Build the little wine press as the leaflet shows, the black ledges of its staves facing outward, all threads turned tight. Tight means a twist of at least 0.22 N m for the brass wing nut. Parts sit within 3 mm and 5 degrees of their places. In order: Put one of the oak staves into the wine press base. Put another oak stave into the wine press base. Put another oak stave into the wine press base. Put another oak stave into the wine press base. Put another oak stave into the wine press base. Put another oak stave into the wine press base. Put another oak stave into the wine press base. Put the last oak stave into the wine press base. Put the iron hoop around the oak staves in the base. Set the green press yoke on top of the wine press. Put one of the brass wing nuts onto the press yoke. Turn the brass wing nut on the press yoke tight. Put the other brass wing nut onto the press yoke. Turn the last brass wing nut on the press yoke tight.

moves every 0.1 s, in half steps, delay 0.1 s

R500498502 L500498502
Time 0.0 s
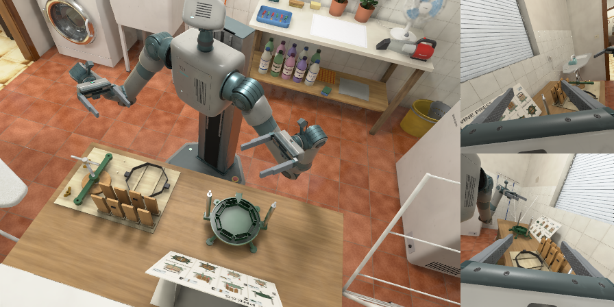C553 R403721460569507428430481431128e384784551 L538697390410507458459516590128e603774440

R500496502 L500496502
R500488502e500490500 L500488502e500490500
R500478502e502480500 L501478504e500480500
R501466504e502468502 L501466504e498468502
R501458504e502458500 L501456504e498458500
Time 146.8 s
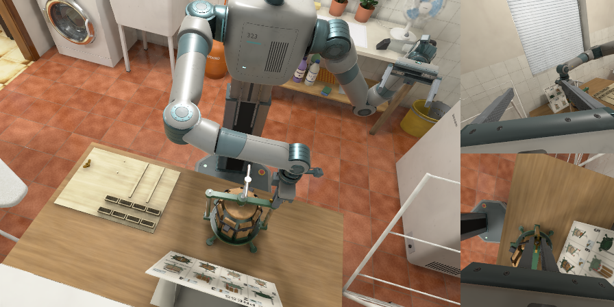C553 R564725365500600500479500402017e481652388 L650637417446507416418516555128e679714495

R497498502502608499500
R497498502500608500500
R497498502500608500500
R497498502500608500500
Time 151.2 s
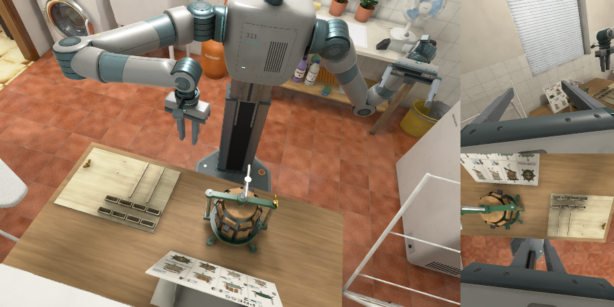C553 R482691403501600500406501535034e401635430 L649637417446507416418516555128e679714495

R378540537
R380542536
R381546538e449500639
R383548536
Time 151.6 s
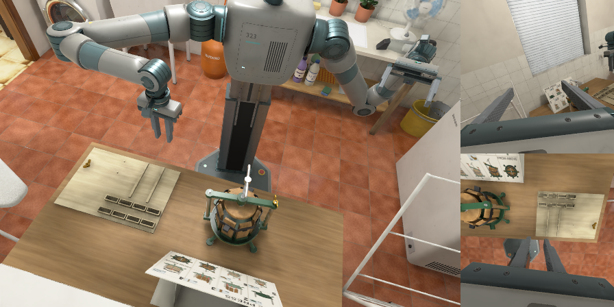C553 R460699410501600500406501535034e388639455 L649637417446507416418516555128e679714495

R383550534
R385552532
R385556532
R386558531
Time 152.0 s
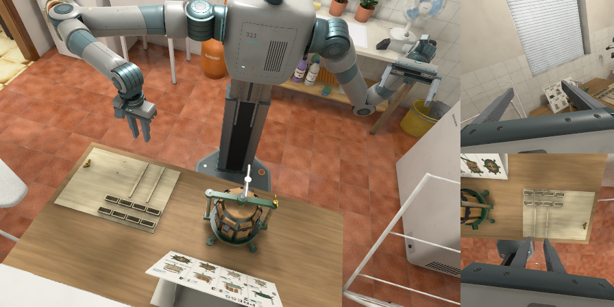C553 R439708416501600500406501535034e381638479 L649637417446507416418516555128e679714495

R386560531
R389562532
R391566531
R393568529
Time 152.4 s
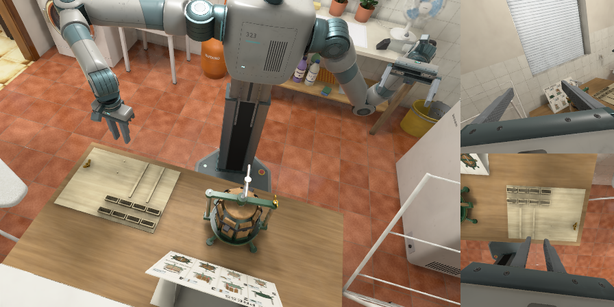C553 R418719421501600500406501535034e380635495 L649637417446507416418516555128e679714495

R395570530
R397572529
R399578527
R407576526
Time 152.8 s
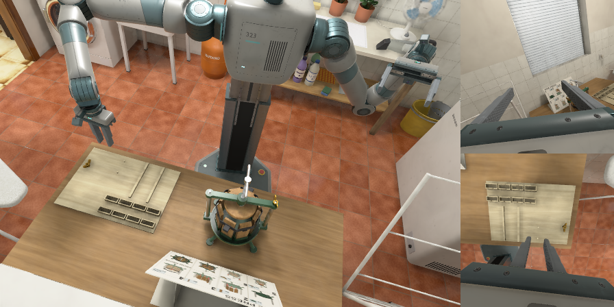C553 R402731425501600500406501535034e381633503 L649637417446507416418516555128e679714495

R439552518
R470524510
hold
R501498502
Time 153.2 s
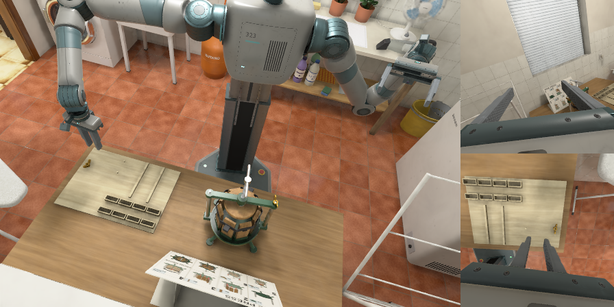C553 R386743429501600500406501535034e381634503 L649637417446507416418516555128e679714495

hold
hold
hold
R504498502
R506498501
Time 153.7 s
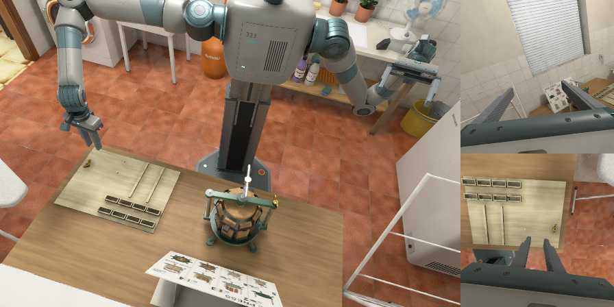C553 R386743429501600500406501535034e381634503 L649637417446507416418516555128e679714495

R506498501
hold
hold
hold
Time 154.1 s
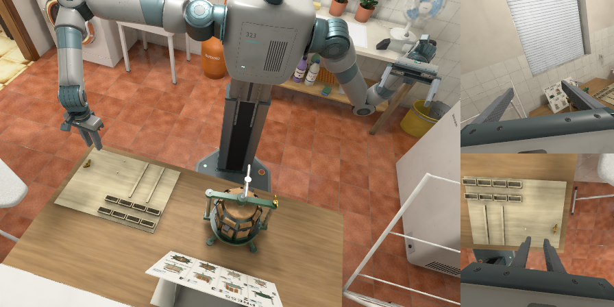C553 R387743429501600500406501535034e381634503 L649637417446507416418516555128e679714495

R472532509
R440566517
R421594521
R421602521
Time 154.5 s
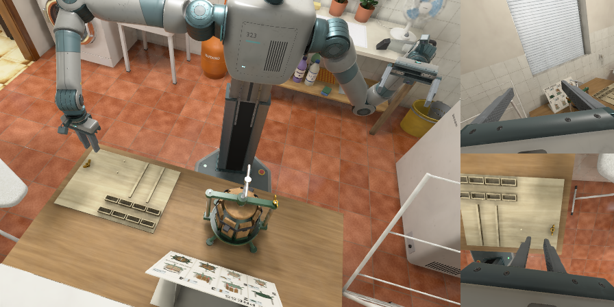C553 R383748430501600500406501535034e381635501 L649637417446507416418516555128e679714495

R433608517498498501500
R445610516
R463602510
R479584508e504540452
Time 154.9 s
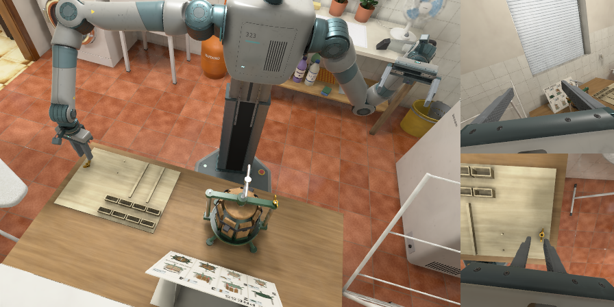C553 R369770433501600500406501534034e381641493 L649637417446507416418516555128e679714495

R492552503
hold
hold
hold
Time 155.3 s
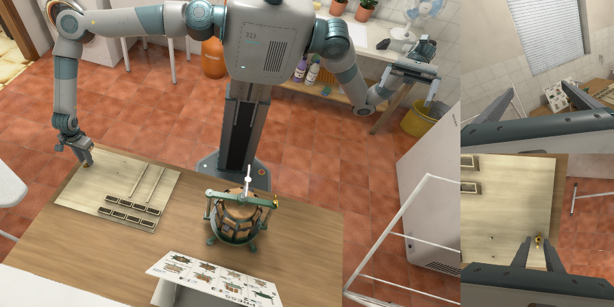C553 R367780434501600500406501534034e381647487 L649637417446507416418516555128e679714495

hold
R497510502501500502500
R492524503
R495534504
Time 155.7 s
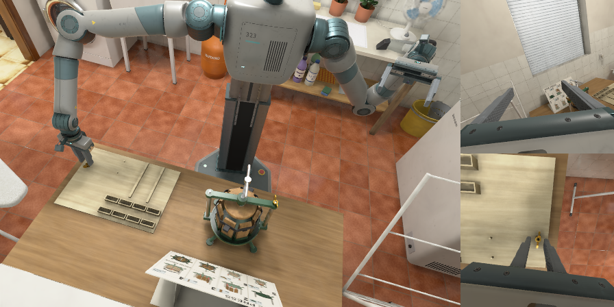C553 R367781434500600500406500534034e381647486 L649637417446507416418516555128e679714495

R497532502
R501520502
R501508502
hold
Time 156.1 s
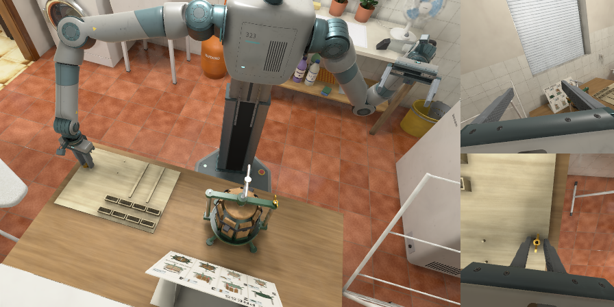C553 R366786434500600500406500534034e382651483 L649637417446507416418516555128e679714495

hold
R501498502500500500466
hold
hold
hold
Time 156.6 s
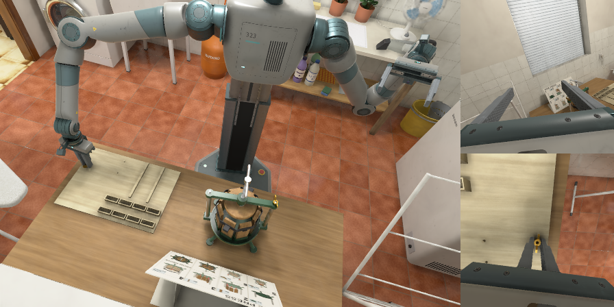C553 R366786434500600500406500534017e382651483 L649637417446507416418516555128e679714495

R501494502
R501474502
R506450498498498501500
R529426489498494501500
R556414479500488500500
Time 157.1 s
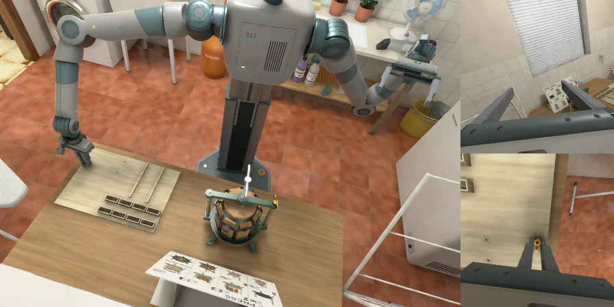C553 R366783434500600500406500534017e382649485 L649637417446507416418516555128e679714495

R581412468500486500500
R596418462502484499500
R604426456502484499500
R606432455500484500500
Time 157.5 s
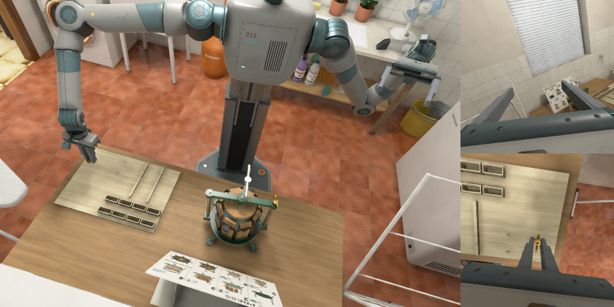C553 R378768429499600500404500526017e381643491 L649637417446507416418516555128e679714495

R607436456500484500500
R608438455500484500500
R611440456502484499500
R613442454502484499500
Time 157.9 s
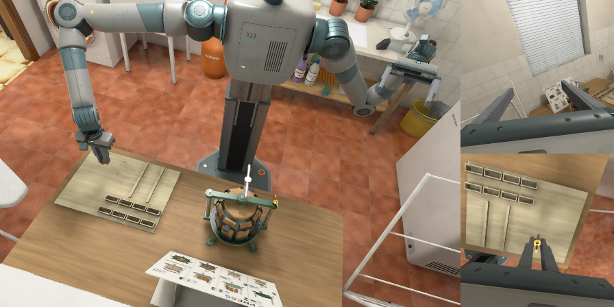C553 R395758421499600500402499518017e381642489 L649637417446507416418516555128e679714495

R613444454499484498500e506506444
R612446453499484498500
R612446453499486498500
R613448454502484499500
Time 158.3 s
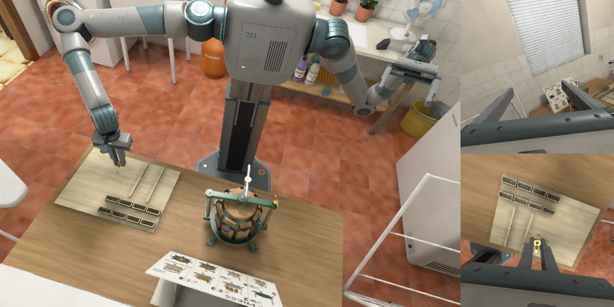C553 R415748413499600500400499508017e382643480 L649637417446507416418516555128e679714495

R614448453502484499500
R616450452500484500500
R614452453500484500500
R614452453500484500500e537506396
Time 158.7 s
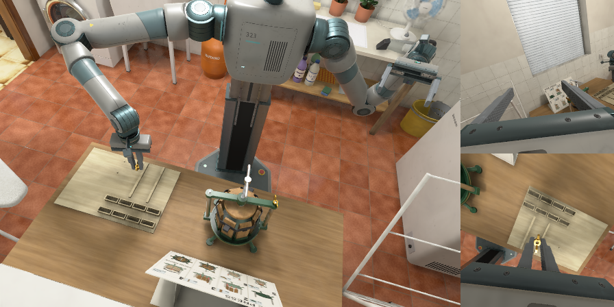C553 R435738404500600500400500498017e385646464 L649637417446507416418516555128e679714495

R614452453500484500500e546500390
R614452453500484500500e551498391
R616454452500484500500e558500390
R616454452499486498500e567496391
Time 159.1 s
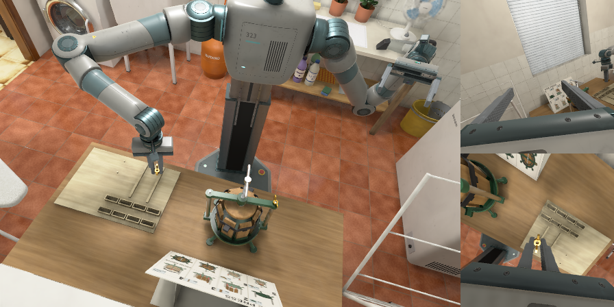C553 R458729394499600500401499487017e393647445 L649637417446507416418516555128e679714495

R616456452499486498500e573496394
R614458453499484498500e582490395
R616460452499484498500
R616462452500484500500
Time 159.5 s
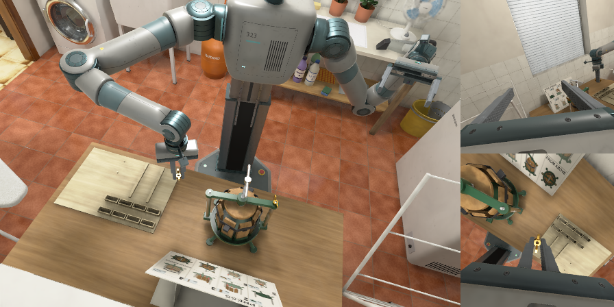C553 R479721384499600500403499478017e406646426 L649637417446507416418516555128e678714495

R618466451500484500500
R612478453499484498500
R579512469
R541540485499494498500
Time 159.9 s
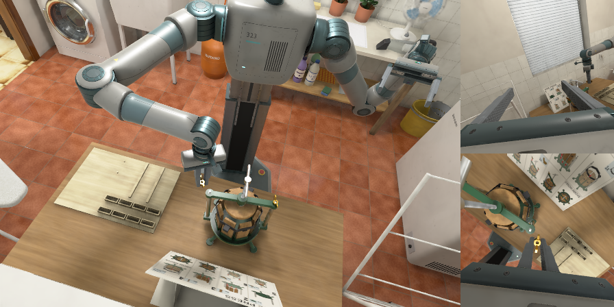C553 R498716376499600500405499469017e423644409 L649637417446507416418516555128e679714495

R510540497
R497522502
hold
hold
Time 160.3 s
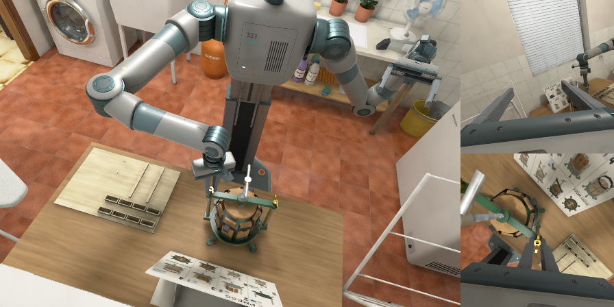C553 R506721373500600500406500465017e427648406 L649637417446507416418516555128e679714495

hold
hold
hold
R497498502
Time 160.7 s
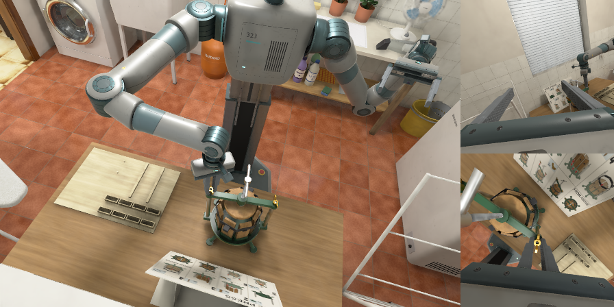C553 R506722373500600500406500465017e427648406 L650637417446507416418516555128e679714495

R495498504
hold
hold
hold
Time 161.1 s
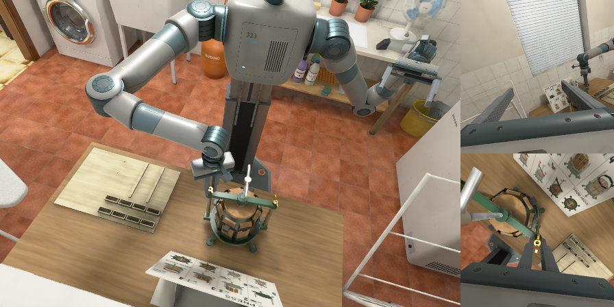C553 R505722373500600500406500465017e427648406 L649637417446507416418516555128e679714495

R497506502
R498512504
R498516504
R498514504500508500500
R498508501500546500500e500504500
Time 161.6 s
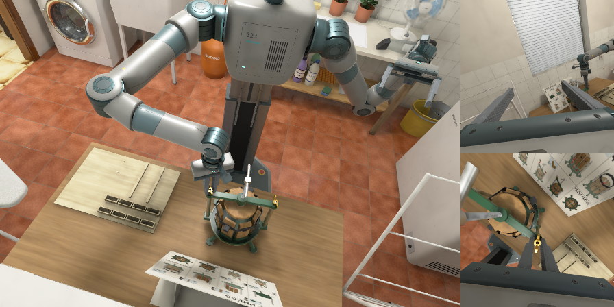C553 R505724373500600500406500465017e427649406 L650637417446507416418516555128e679714495

R498504501500590500500e500504500
R498504501500620500500
R497504500500632500500
R497504500500634500500
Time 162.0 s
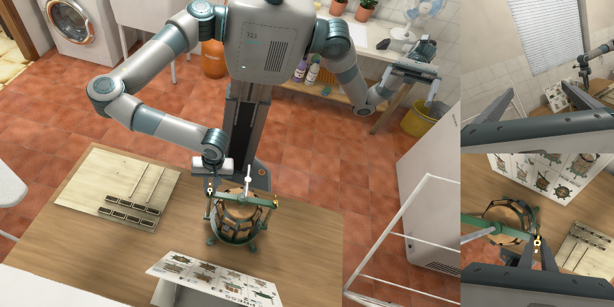C553 R505724374500600500400500499017e427650406 L650637417446507416418516555128e679714495

R497504500498636501500
R497504500498636501500
R497504500500628500500
R497504500500590500500e501512502
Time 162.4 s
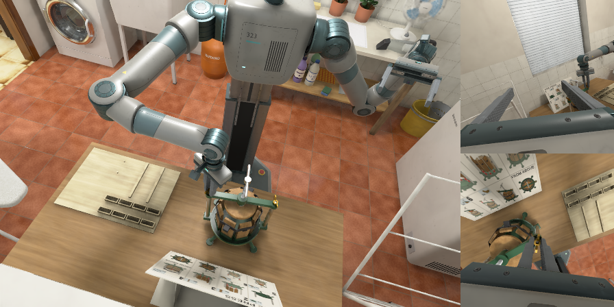C553 R505724374500600500431500572017e427654407 L650637417446507416418516555128e679714495

R497504500500546500535
hold
hold
hold
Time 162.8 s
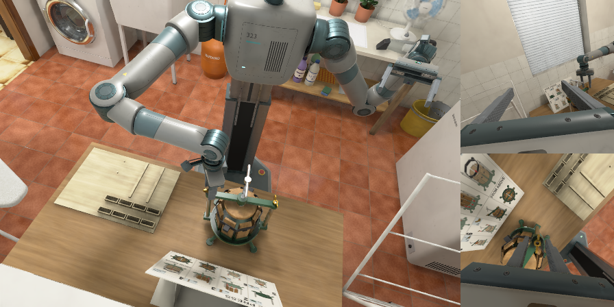C553 R505725373500600501474499596044e428656407 L650637417446507416418516555128e679714495

R498494504
R497482502
R497472502
R497476502
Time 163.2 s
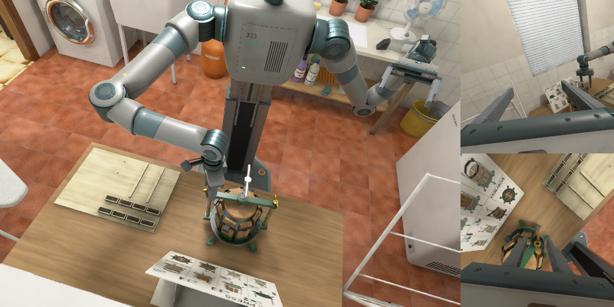C553 R505724373500600501474499597052e427655407 L650637417446507416418516555128e679714495

hold
hold
hold
R463498507498486501500
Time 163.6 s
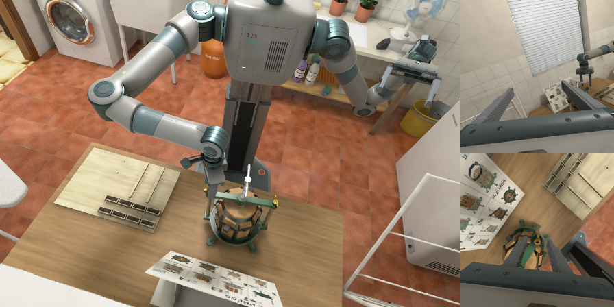C553 R505721373500600500474499597052e427654407 L650637417446507416418516555128e679714495

R435496516498472501500
R428496540499462498500
R449498562499458498500
R488500568500458500500
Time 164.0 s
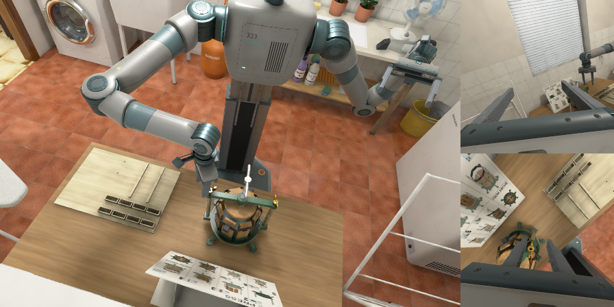C553 R497721376500600500461500592052e420653412 L650637417446507416418516555128e679714495

R524500559501458502500
R554500537501458502500
R568500512501458502500e554498455
R556498471500458500500
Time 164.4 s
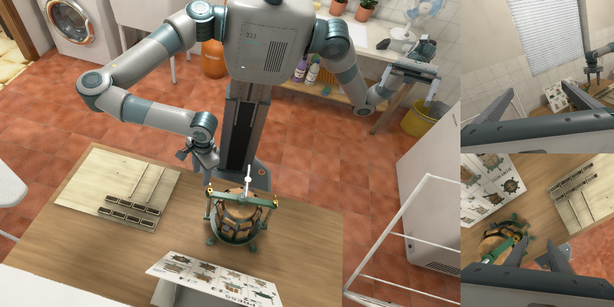C553 R498721386500600499439500579052e418653414 L649637417446507416418516555128e679714495

R533498436502460499500
R496498421502460499500
R466498423499460498500
R436498443497458500500
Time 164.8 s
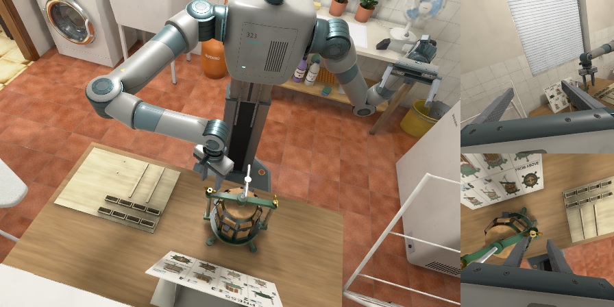C553 R505722379499600500423499563052e426652407 L650637417446507416418516555128e679714495

R418498469497458500500
R427498512498458501500
R450498547500460500500
R485500568500460500500
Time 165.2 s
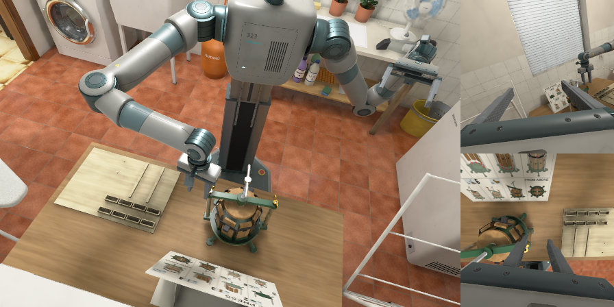C553 R494721370500600500408500538052e420650412 L650637417446507416418516555128e679714495

R514500567500460500500e487494509
R546500546500458500500
R567500513500458500500
R567500473501458502500
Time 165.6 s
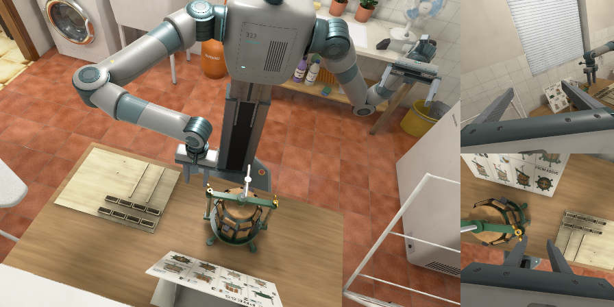C553 R494722381500600499401500514052e416649415 L649637417446507416418516555128e679714495

R551500441503458500500
R521498417502460499500
R493498413499460498500
R458498436499460498500
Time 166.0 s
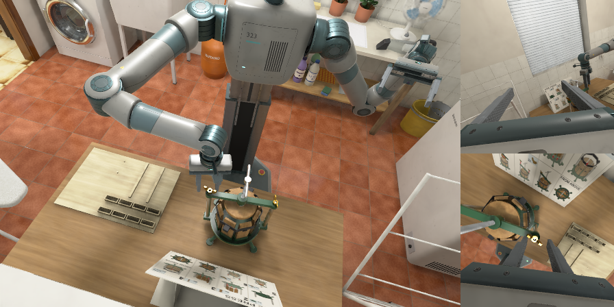C553 R503722372499600501401499488052e426649407 L650637417446507416418516555128e679714495

R434498467497458500500
R430498507497460500500
R444498539497460500500
R473500565498460501500
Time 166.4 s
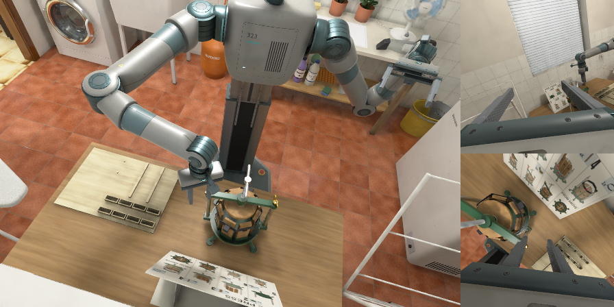C553 R495722364500600500407500463052e423648409 L650637417446507416418516555128e679714495

R503500572500458500500
R542500551501458502500e515496487
R571500520501458502500
R583498481501458502500
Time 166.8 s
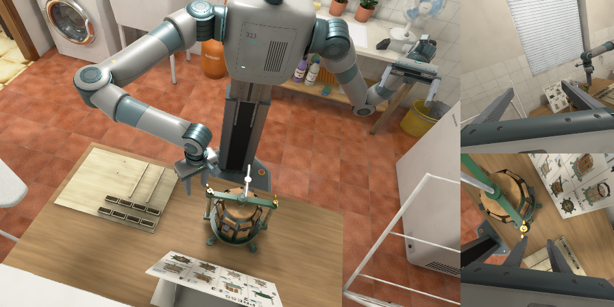C553 R493722374500600499418499443052e418647413 L649637417446507416418516555128e679714495

R573498454502458499500
R545498430502460499500
R514498421499460498500
R474498437499460498500
